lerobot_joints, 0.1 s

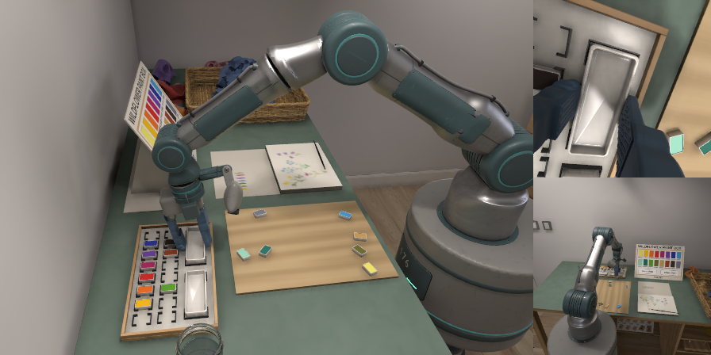R joints 7 53 75 -1 63 -95, 651 -81 31, -19 0 -98, -98 2 19, 41. Torso joints 161. Base. Camera 651 634 671, -16 -82 -55, -98 17 4
{"j1.pos": 7.0, "j2.pos": 53.4, "j3.pos": 74.7, "j4.pos": -1.3, "j5.pos": 62.6, "j6.pos": -95.0, "grip.pos": 45, "t1.pos": 161.1, "forward.pos": 0.0, "left.pos": 0.0, "turn_left.pos": 0.0}

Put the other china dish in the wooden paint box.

{"j1.pos": 7.0, "j2.pos": 53.2, "j3.pos": 75.2, "j4.pos": -1.3, "j5.pos": 61.8, "j6.pos": -95.0, "grip.pos": 57, "t1.pos": 161.1, "forward.pos": 0.0, "left.pos": 0.1, "turn_left.pos": 0.0}
